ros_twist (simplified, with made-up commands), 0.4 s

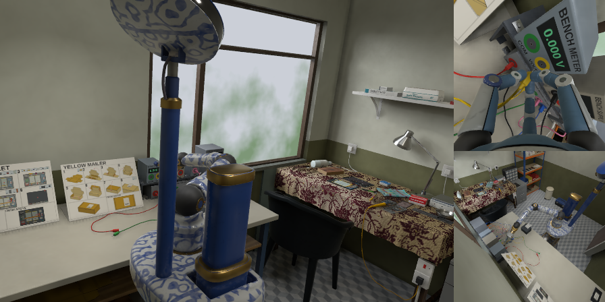R 735 -255 148, 76 4 -64, 36 -86 37, 8, tips 0 -14 146, 8 5 143, -11 7 146. Base. Camera -874 604 818, 75 -61 -26, -61 -79 9

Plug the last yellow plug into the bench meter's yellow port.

twist: {linear: {x: 0.032, y: -0.009, z: 0.001}, angular: {x: 0.01, y: -0.09, z: -0.14}}
gripper: {position: 0.001}
thumb: {thumb_x: 0.000, thumb_y: 0.000, thumb_z: 0.000}
index: {index_x: 0.000, index_y: 0.000, index_z: 0.000}
middle: {middle_x: 0.000, middle_y: 0.000, middle_z: 0.000}
cmd_vel: {linear: {x: 0.000, y: 0.000}, angular: {z: 0.000}}
